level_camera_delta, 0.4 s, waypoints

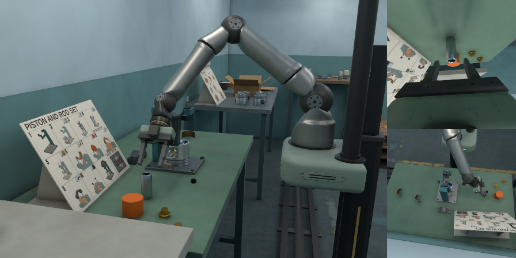R -134 381 1091, -17 77 -62, 96 0 -27, 59. Camera 1269, 0 24 97, 100 -1 0

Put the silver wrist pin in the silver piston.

R491534471500499499500
